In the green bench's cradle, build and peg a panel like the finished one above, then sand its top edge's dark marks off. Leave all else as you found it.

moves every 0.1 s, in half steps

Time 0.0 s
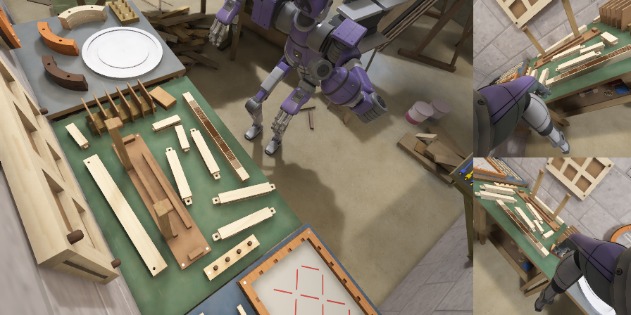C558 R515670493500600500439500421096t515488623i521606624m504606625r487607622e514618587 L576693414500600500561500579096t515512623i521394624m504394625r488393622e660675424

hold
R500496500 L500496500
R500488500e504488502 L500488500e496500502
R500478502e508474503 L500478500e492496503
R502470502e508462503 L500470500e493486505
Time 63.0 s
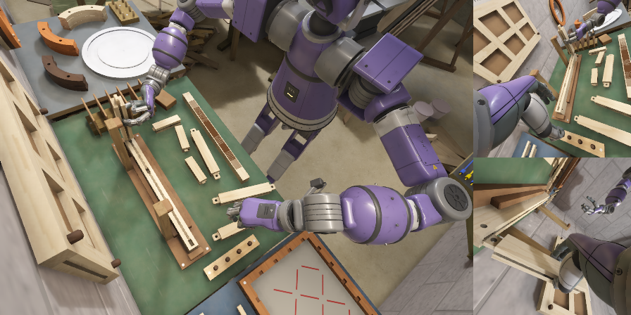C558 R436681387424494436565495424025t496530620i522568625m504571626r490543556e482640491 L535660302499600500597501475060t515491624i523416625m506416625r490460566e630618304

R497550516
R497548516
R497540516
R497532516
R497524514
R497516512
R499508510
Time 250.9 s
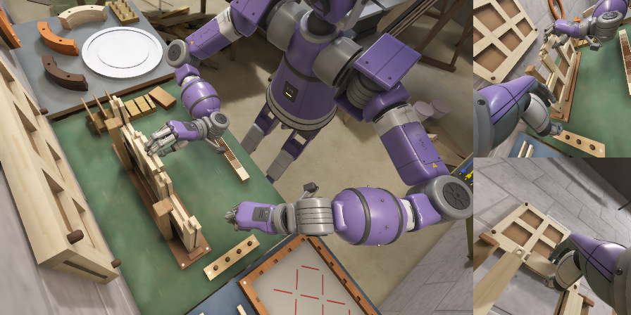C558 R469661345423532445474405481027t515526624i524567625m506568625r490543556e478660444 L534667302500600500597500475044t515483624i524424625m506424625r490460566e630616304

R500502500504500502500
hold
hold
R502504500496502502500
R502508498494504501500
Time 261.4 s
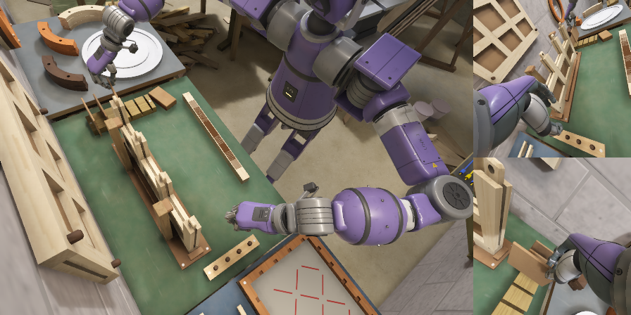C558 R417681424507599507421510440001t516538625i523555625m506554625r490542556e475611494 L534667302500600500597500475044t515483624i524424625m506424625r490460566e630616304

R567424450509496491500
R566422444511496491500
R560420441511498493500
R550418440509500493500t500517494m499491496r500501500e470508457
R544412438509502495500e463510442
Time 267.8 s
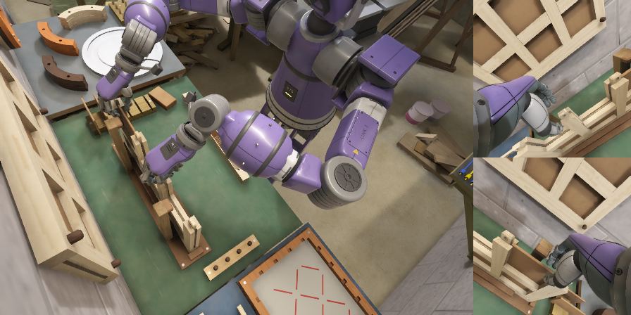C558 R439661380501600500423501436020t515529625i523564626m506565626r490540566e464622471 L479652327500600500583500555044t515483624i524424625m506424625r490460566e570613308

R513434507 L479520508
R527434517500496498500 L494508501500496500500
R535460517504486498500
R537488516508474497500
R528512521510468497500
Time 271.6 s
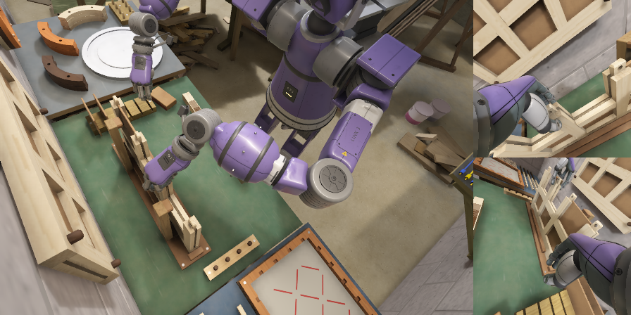C558 R449684420500600500492500400020t515529625i523564626m506565626r490540566e481603501 L477665327500600501581499558029t515476625i524432626m507432625r490460565e567620310

Lt502480494i499509497m499509496
L500504502t502480494i499511497m499511496r500500497
L500506504498500500500r500500497
L502508504m500510497
L502512502r500500497
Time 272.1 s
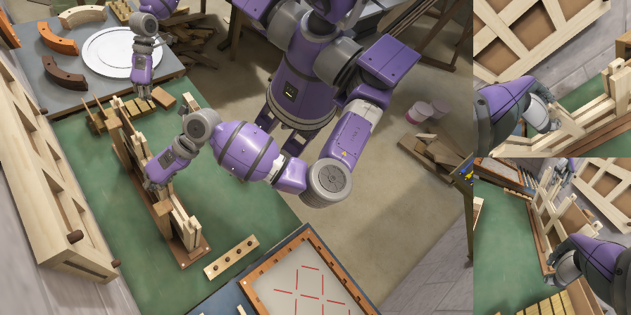C558 R449684420500600500493500400020t515529625i523564626m506565626r490540566e481603501 L477665328500600500581500558026t515475624i524433625m506433625r490460561e567620311

L500508500
L500504500
L500502500r500499498
hold
hold
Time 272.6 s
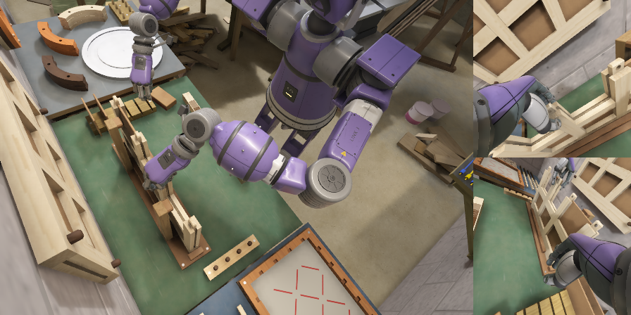C558 R449684420500600500493500400020t515529625i523564626m506565626r490540566e481603501 L477665328500600500581500558026t515475624i524433625m506433625r490459557e567620311

R473502485502510500500m500499500 Lt501490498i499505499m500505499
R445504471504522498500 Lt500501500i500501500m500501500r500501501
R423506461506530497500 Li500499500m500499500
R409508461509534495500 Lt500501500i500498500m500498500
R402512475511536495500 Lt500501500i500497500m500497500
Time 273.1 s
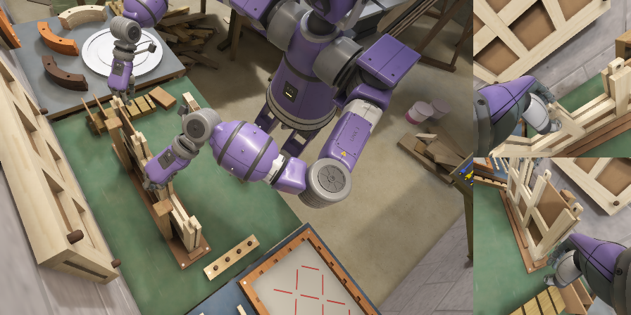C558 R432686412505600505469506405020t515529625i523564626m506564625r490540566e475613493 L477666328500600500581500558031t515477624i524431625m506431625r490459558e567620311

R398516492509538495500 Lt500502500i500497500m500497500
R400524517504538496500e478526460 Lt500507500i500493500m500493500r500500503
R404528537502536498500 Lt500505500r500500505
R413524546500536502500 Lr500501506
R423518547500538504500 Lr500500505
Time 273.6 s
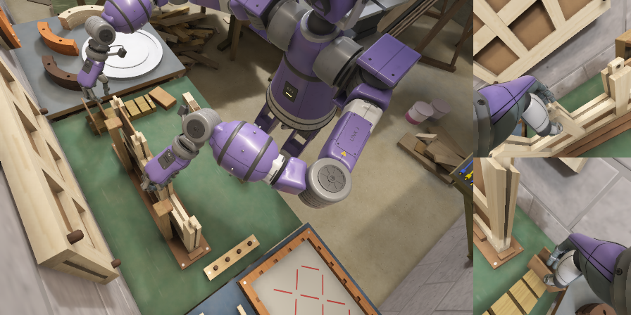C558 R407692419510599505439510421020t515529625i523564626m506564625r490540566e469621483 L477666328500600500581500558043t515482624i524424625m507424625r490460563e567620311

R440506537499538508500
R458500524501536510500 L500496500
R477514512501530508500 L500470500r500500501
R489528505499524506500 L502442498
R496524502500514504500 L515424491500508500500
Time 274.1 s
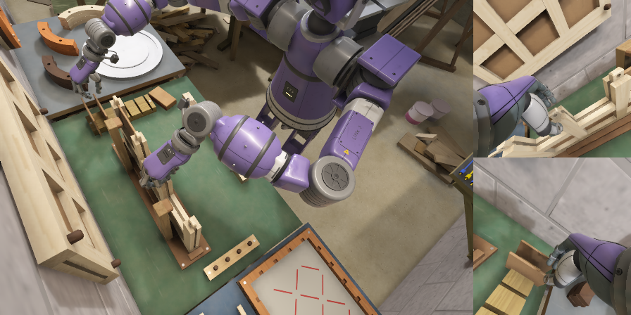C558 R398696423505600503419506441020t515529625i523564626m506564625r490540566e469622482 L478657328500600500582500558044t515483624i524424625m507424625r490460566e566617310

L534422483500518500500
L561444468498528500500e572470465
L585468456498534498500e600484459
L595490455500536496500e612498464
L596506459500538496500
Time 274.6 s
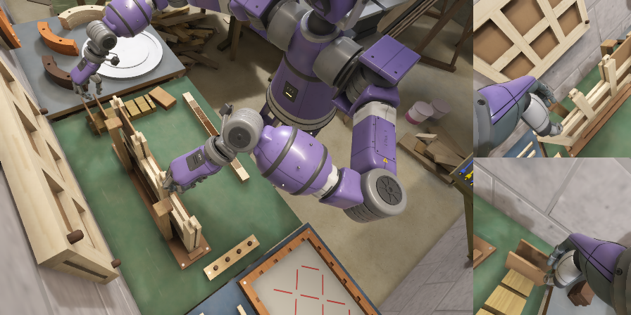C558 R398696423505600503419505442020t515529625i523564626m506564625r490540566e469623482 L497647318501600499595500533044t515483624i524424625m507424625r490460566e587611302

L590524464500540496500
L588536466500540496500
L586548466502538498500
L586554464502538500500
L584556462502538500500
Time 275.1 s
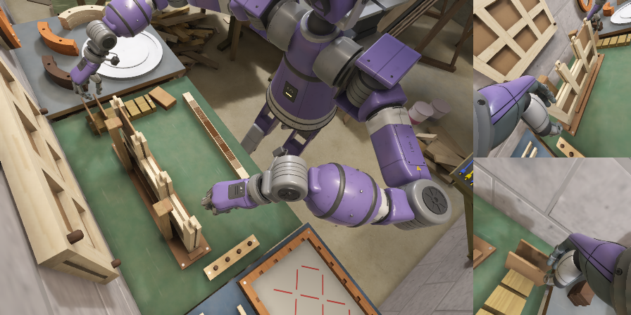C558 R398696423505600503419505442020t515529625i523564626m506564625r490540566e469622482 L521658309501600499600499497044t515483624i524424625m507424625r490460566e615616301

L580554461504538502500
L567546466504532502500
L551532475500522500500
L528518485500512500500
L509506495
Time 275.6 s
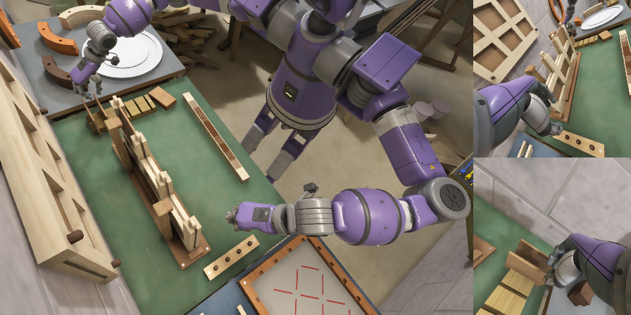C558 R398696423504600503419505442020t515529625i523564626m506564625r490540566e469622482 L534667302499600501597501476044t515483624i524424625m507424625r490460566e630619304

hold
hold
R500518502
R500534504
R502540504
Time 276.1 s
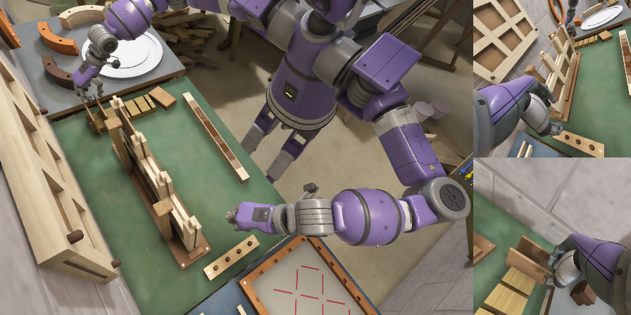C558 R398701423505600503419505442020t515529625i523564626m506564625r490540566e469624481 L534667302500600501597500476044t515483624i524424625m507424625r490460566e630619304

R502534504
R500520502
R500506500
hold
Rt500505500i500496500m500497500
Rt500507500i500494500m500495500
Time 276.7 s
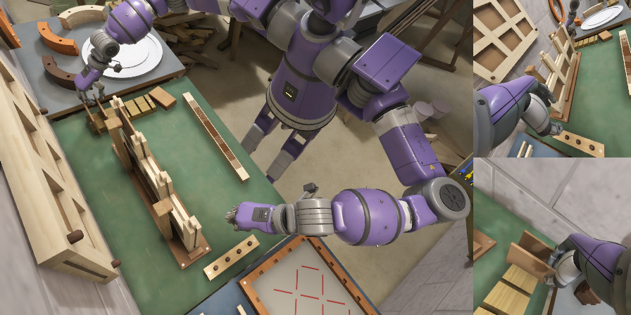C558 R398704424504600503419505442018t515530625i523563626m506563626r490540566e469626480 L534667302500600501597500476044t515483624i524424625m507424625r490460566e630619304

Ri500494500m500494500
Rt500507500i500493500m500494500
Rt500506500i500493500m500494500
Rt500506499i500493499m500494499
Ri500497499m500499499
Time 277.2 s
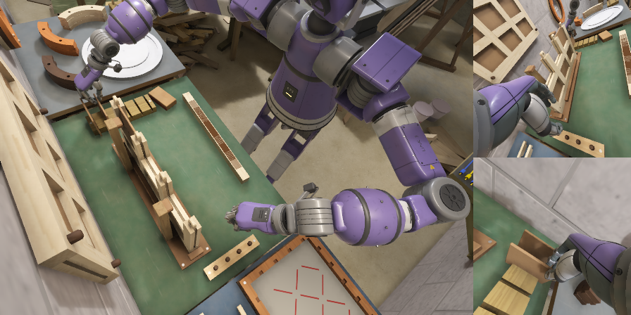C558 R398704424504600503419505442003t515537626i524555627m507555626r490540566e469626480 L534667302500600501597500476044t515483624i524424625m507424625r490460566e630619304

Rt501512496i499495498m499497498r500500499
Rt501518494i498493497m499494497r500500497
Rt502521492i497490496m499491496
Rr500500497
Rr500500497
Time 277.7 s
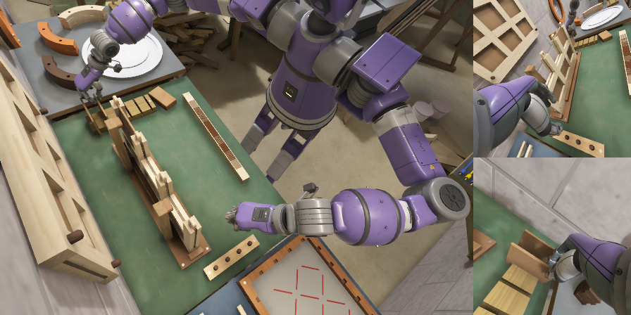C558 R398705424504600503419505442001t515539625i523555626m506555626r490540563e469626480 L534667302500600501597500476044t515483624i524424625m507424625r490460566e630619304

Ri498489496
Rt502519493r500500497
hold
R500496500r500501497
R500474500
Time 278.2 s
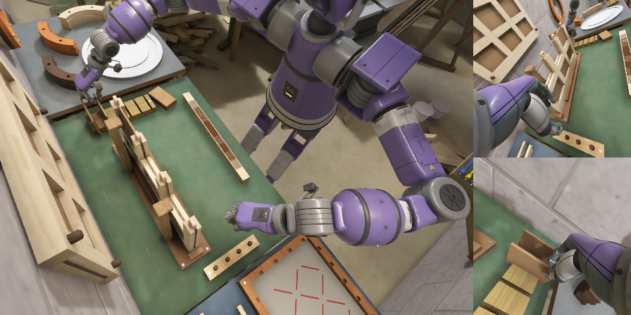C558 R398704424505600503419506442001t515539625i524555626m506555625r490541558e469626480 L534667302500600501597500476044t515483624i524424625m507424625r490460566e630619304

R500446498
R503426486502502502500r500501498
R508418475502506502500
R514414459502508502500
R517410445502510502500
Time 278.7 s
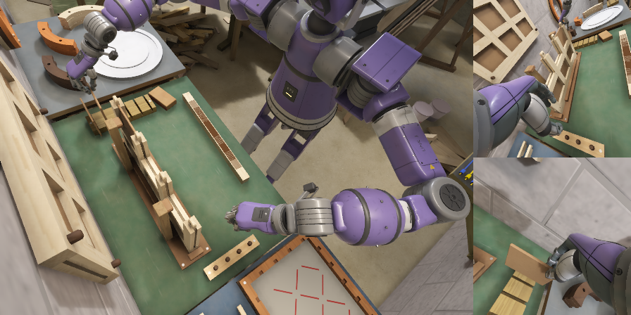C558 R401683417503600504416505446001t515539625i524555626m506555625r490542556e469620483 L534667302500600501597500476044t515483624i524424625m507424625r490460566e630619304

R520412436504510502500e486486479
R522416432504508502500e483488470
R527420430502506502500
R529424428500506504500
R533428427500504504500
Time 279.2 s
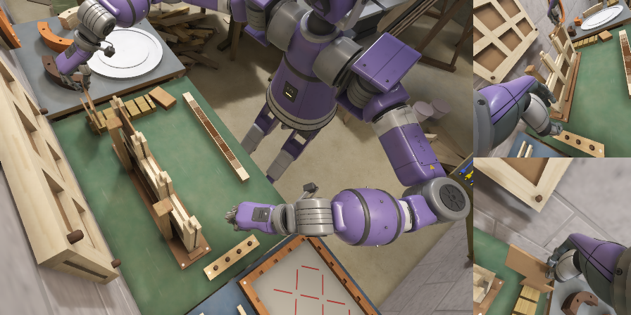C558 R407661399499600506412502452001t515539625i524555626m506555625r490542556e465617476 L534667302500600500597500476044t515483624i524424625m507424625r490460566e630619304

R535430423499502506500
R538436421499500506500
R542438418497498506500
R546444418497494506500
R550450418495492508500e487488443
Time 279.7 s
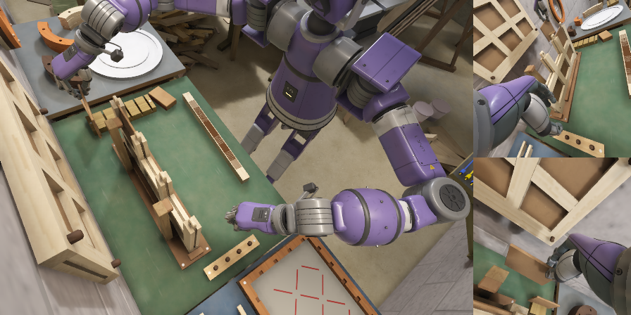C558 R418644377494600504414497450001t515539625i524555626m506555626r490542556e460617460 L534667302500600500597500476044t515483624i524424625m507424625r490460566e630619304

R554454415495490508500e490486439
R558460415495488506500
R560466417495488506500
R564468418493488505500
R568470418494488503500
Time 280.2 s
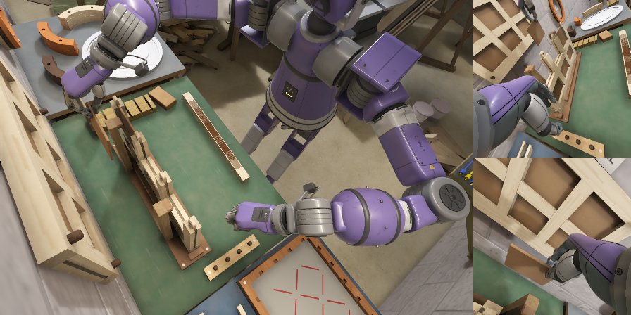C558 R435634354488599498420489442001t515539625i524555626m506555626r490542556e458614443 L534667302500600501597500476044t515483624i524424625m507424625r490460566e630619304

R572474420496488502500e505488428
R576480423498490500500e509486427 Le500492498
R575484427498492498500e513486427
R583486429499496494500
R587490434501498492500
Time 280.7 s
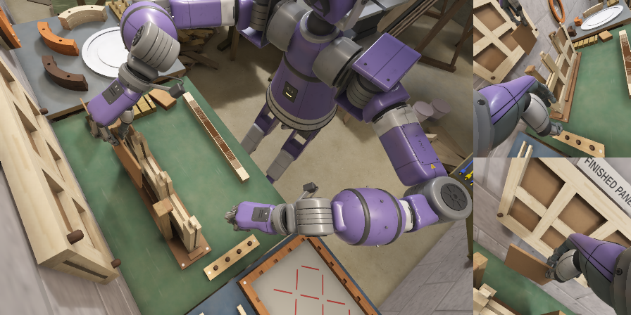C558 R456629334490599496424490436001t515539625i524555626m506555626r490542556e461611423 L534667302500600501597500476044t515483624i524424625m507424625r490460566e630618304

R588492440505500490500
R592496444505504488500
R583500456505506486500
R572502465507506487500e533488443
R557506475505506490500e528490456
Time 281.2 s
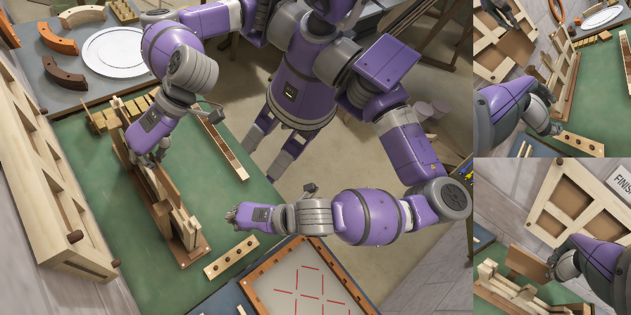C558 R478629322501600502421502439001t515539625i524555626m506555626r490542556e471608403 L534667302500600501597500476044t515483624i524424625m507424625r490460566e630618304

R544510480505504492500
R523508490503502494500
hold
hold
hold
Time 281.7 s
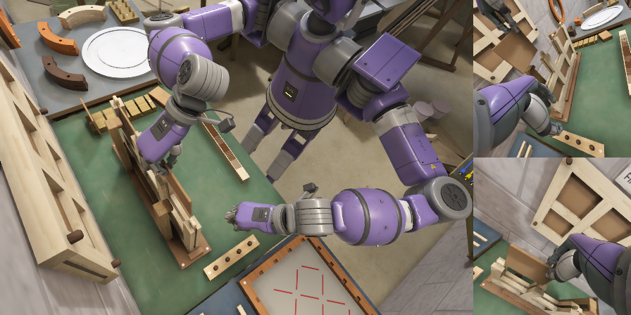C558 R483630320504600503420505441001t515539625i524555626m506555626r490542556e474608398 L534667302500600501597500476044t515483624i524424625m507424625r490460566e630618304

hold
hold
R500512504494502501500
R499522506490504503500
R499524506492502503500
R500524502
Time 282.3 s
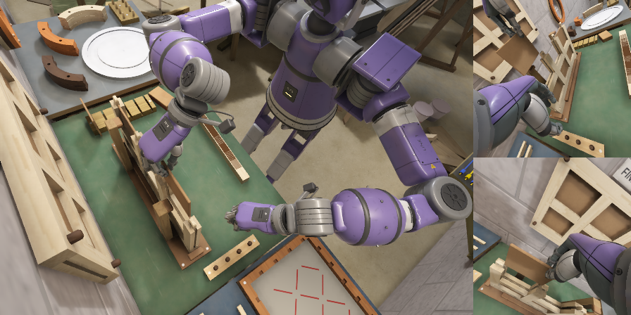C558 R483634321503600498419501442001t515539625i524555626m506555626r490542556e472612401 L534667302500600501597500476044t515483624i524424625m507424625r490460566e630618304

R500524500
R500522500
R500520500
R500520500
R500522500
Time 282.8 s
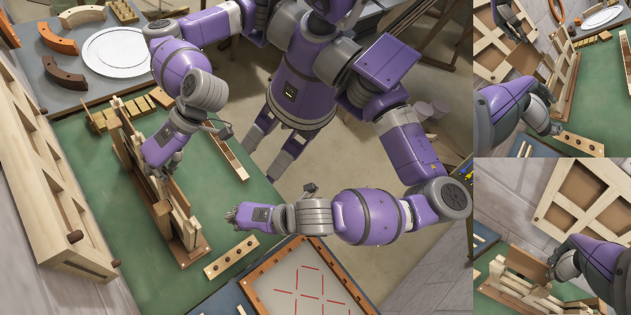C558 R483640321502600498419501441001t515539625i524555626m506555626r490542556e472615402 L534667302500600501597500476044t515483624i524424625m507424625r490460566e630618304

R500520500
R500512500
hold
hold
hold
hold
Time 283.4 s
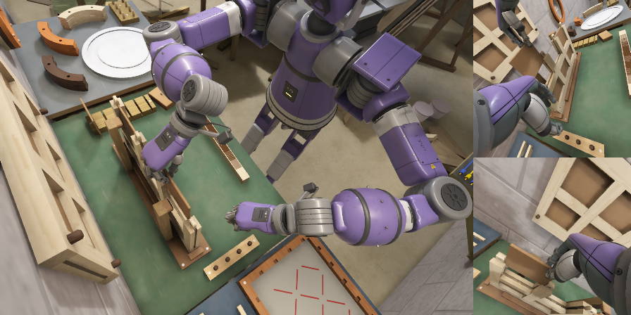C558 R483643321502600498419501441001t515539625i524555626m506555626r490542556e472617402 L534667302500600501597500476044t515483624i524424625m507424625r490460566e630618304

R500526498500502500500
R500554498e500522504
R502570498
R500568500
R500558500
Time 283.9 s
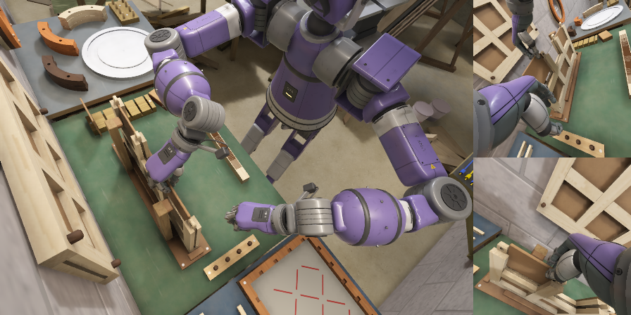C558 R483658320502600498418501442001t515539625i524555626m506555626r490542556e472624404 L534667302500600501597500476044t515483624i524424625m507424625r490460566e630618304

R500546500
R500534500
R500526500
R500514500
hold
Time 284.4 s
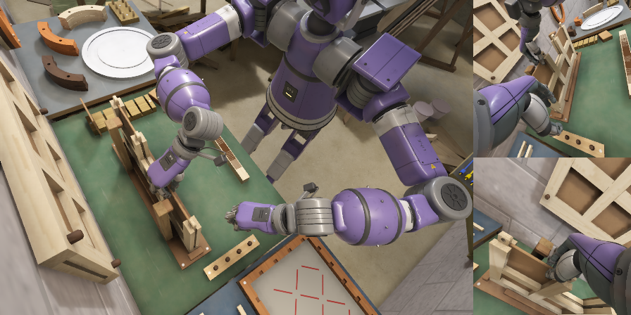C558 R483664320502600498418500442001t515539625i524555626m506555625r490542556e472628405 L534667302500600500597500476044t515483624i524424625m507424625r490460566e630618304

Ri498488495m500493496r500501500
hold
Rt502515495i498491497m500494498
Rt500505498i498497499m499498499
R502506500t500499500i499501500m499500500r500499500
Rt500499500i499501500m499501500
Rt500499500i500502500m500502500
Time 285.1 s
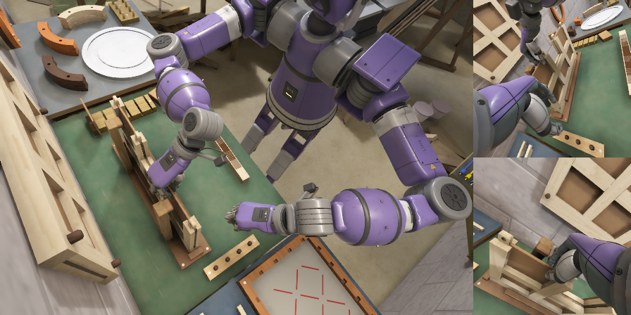C558 R483665320502600498418501442004t515537625i524556626m506556625r490542556e472628405 L534667302500600501597500476044t515483624i524424625m507424625r490460566e630618304

Rt500498500i500503500m500503500
Rt500494500i500506500m500506500r500499502
Rt500491499i500509499m500509500r500499505
Rt500494499i500506499m500506500r500499506
Rm500502500r500499506
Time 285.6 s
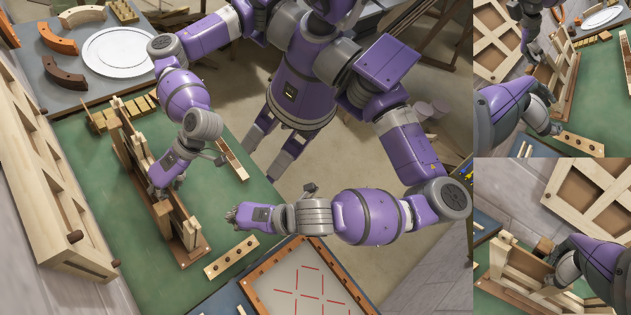C558 R483665320502600498418501442021t515529624i524564625m506565625r490541561e472629405 L534667302500600501597500476044t515483624i524424625m507424625r490460566e630618304

Rr500499505
hold
R500494500r500500502
R500474500r500500502
R502448502e497470494
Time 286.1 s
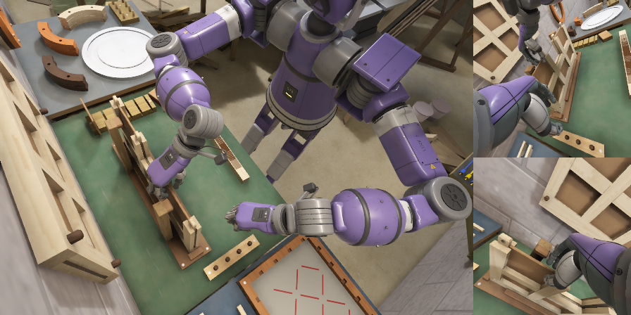C558 R483661320502600498418501442020t515529624i524564625m506564625r490540566e472627405 L534667302500600501597500476044t515483624i524424625m507424625r490460566e630618304

R511430513t500501500i500499500e494462495
R515426528e490464503
R487446549502498502500e475476534
R449466568502494504500e462484567
R425480575502492504500
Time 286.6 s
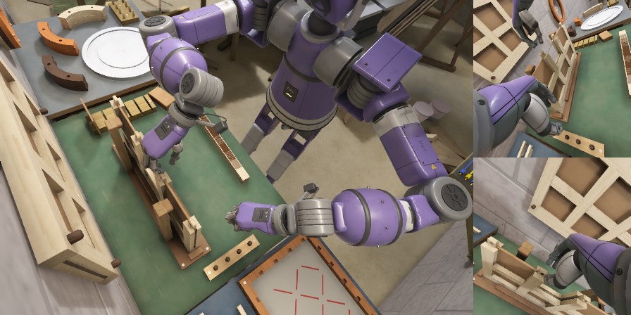C558 R478647332500600498420499440019t515530624i524564625m506564625r490540566e467620411 L534667302500600501597500476044t515483624i524424625m507424625r490460566e630618304

R419492573502492504500
R419498569502494502500
R417498567502494502500
R418500565504496500500e484492585
R415504566504496500500e488490585
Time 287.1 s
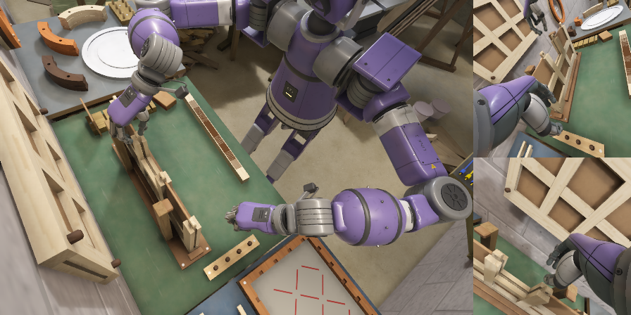C558 R455646351498600500424499436019t515530624i524564625m506564625r490540566e460619436 L534667302500600501597500476044t515483624i524424625m507424625r490460566e630618304

R415508566502496498500
R417512567502498498500
R418514565502500498500
R420524565504500496500
R419530567502502496500
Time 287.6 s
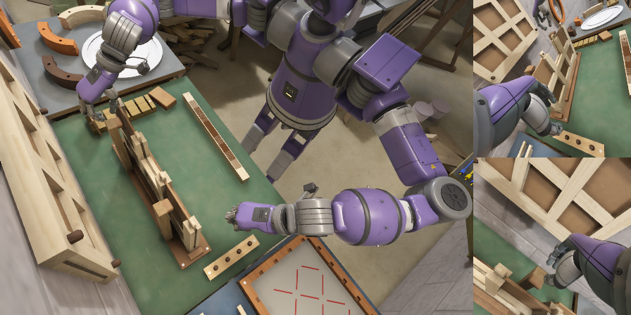C558 R433651369501600503425502434019t515530624i524564625m506564625r490540566e460619455 L534667302500600501597500476044t515483624i524424625m507424625r490460566e630618304

R426536565502502496500
R428544566502502496500
R432548564502504496500e508498539
R432554564
R434558562502504498500
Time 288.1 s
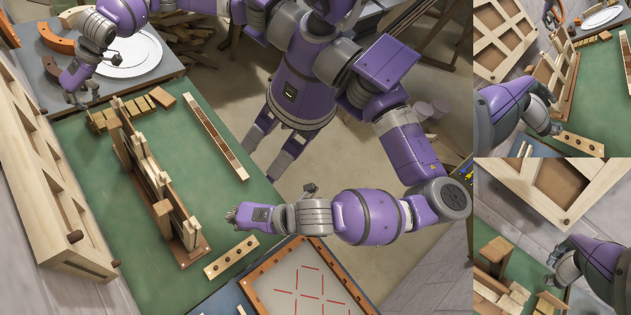C558 R414663386504600504423506436019t515530624i524564625m506564625r490540566e462620467 L534667302500600501597500476044t515483624i524424625m507424625r490460566e630618304

R438564562502506498500
R442566561500506498500
R448570557500506498500
R448574557
R453578552502504500500
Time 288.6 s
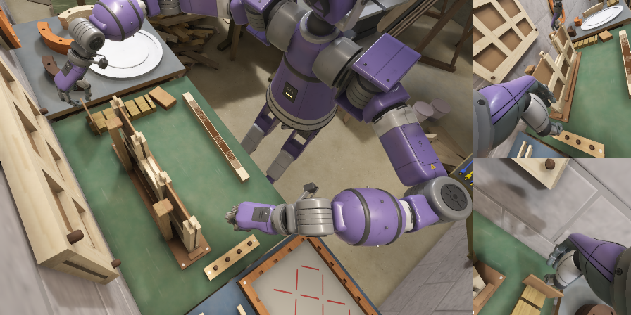C558 R399682402507600505420509440019t515530624i524564625m506564625r490540566e464624471 L534667302500600501597500476044t515483624i524424625m507424625r490460566e630618304

R462578545500506500500
R475570532
R486552519
R495530510
hold
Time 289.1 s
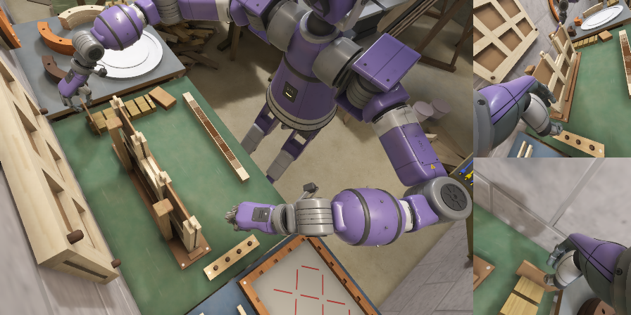C558 R394696409507600505419509442019t515530624i524564625m506564625r490540566e465629468 L534667302500600501597500476044t515483624i524424625m507424625r490460566e630618304

hold
R500500500
R500504500
R500518500
R502532502
R502536502
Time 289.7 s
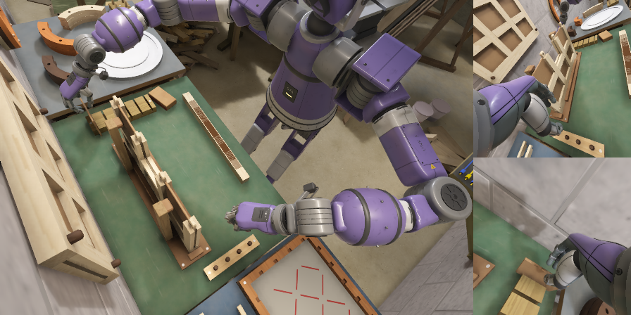C558 R394700409507600505419509442019t515530624i524564625m506564625r490540566e465631468 L534667302500600501597500476044t515483624i524424625m507424625r490460566e630618304

R502532502e501506492
R502520500
hold
R502502500502500500500
Rt500502500i500498500m500497500
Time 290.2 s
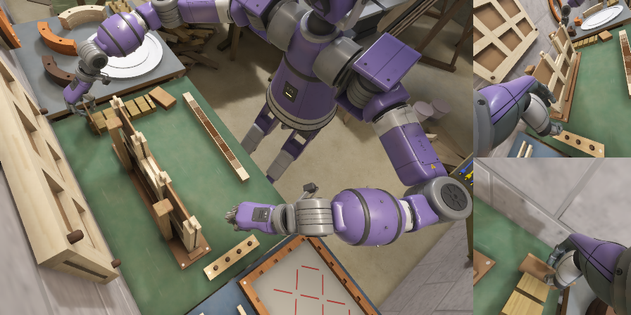C558 R395704409507600505419509442019t515530624i524564625m506564625r490540566e465632467 L534667302500600501597500476044t515483624i524424625m507424625r490460566e630618304

Rt500504500i500496500m500495500
Rt500504500i500496500
Rt500504500i500495500m500495500
Rt500504500i500495500m500495500
Rt500504500i500495500m500495500
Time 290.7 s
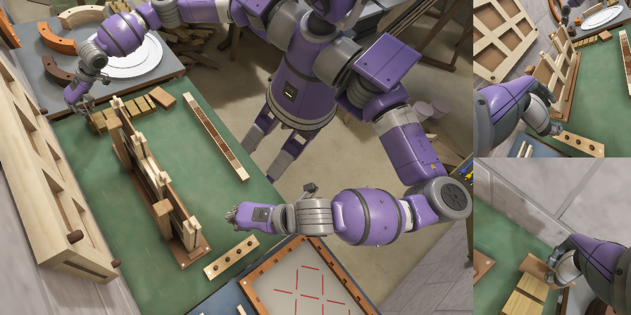C558 R395704409507600506419509442007t515535624i524558625m506557625r490540566e465632467 L534667302500600501597500476044t515483624i524424625m507424625r490460566e630618304

Rt500504500i500495500m500495500
Rt500499500i500495500m500497500
Rt500503499i500499499m500498499
Rt501510496i499497498m500496497r500501498
Rt502518494i498495497m500494496r500500497
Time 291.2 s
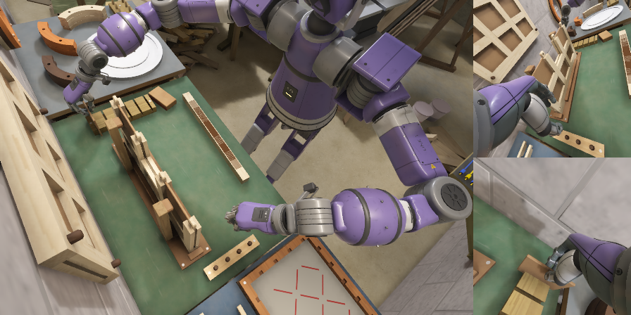C558 R395704409507600506419509442003t515536624i524554625m506554625r490540566e465632467 L534667302500600501597500476044t515483624i524424625m507424625r490460566e630618304

Rt502518493i498493497m500493496
Rt501517494r500500497
Rt501516494r500500497
Rm499492496
Rr500500497
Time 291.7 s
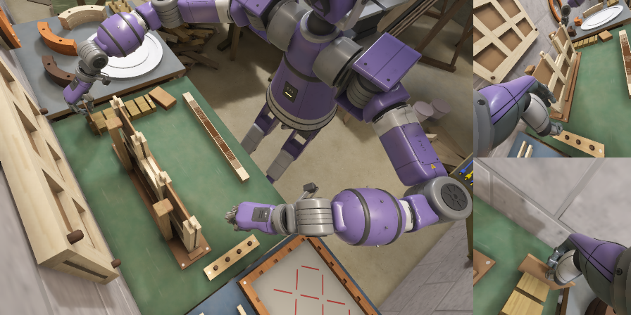C558 R394704409507600506419509442001t515538624i524554625m507554625r490540561e465632467 L534667302500600501597500476044t515483624i524424625m507424625r490460566e630618304

hold
R500496500
R500474500r500501497
R500448498
R509432487498502500500
